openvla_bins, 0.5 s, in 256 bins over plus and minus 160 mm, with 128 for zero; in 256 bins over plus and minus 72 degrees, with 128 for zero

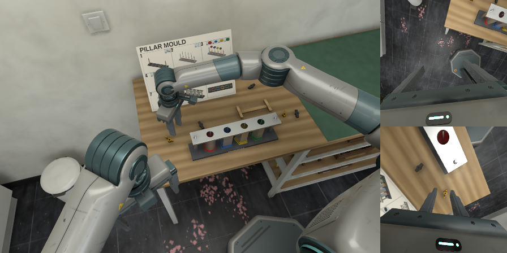R -58 6 950, 6 56 82, -42 76 -49, 43. L -94 189 562, 5 55 83, 79 -53 31, 128. Base. Camera 897, -5 -55 -83

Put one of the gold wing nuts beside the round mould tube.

110 144 153 129 132 133 79 128 128 128 128 128 128 255 128 128 128
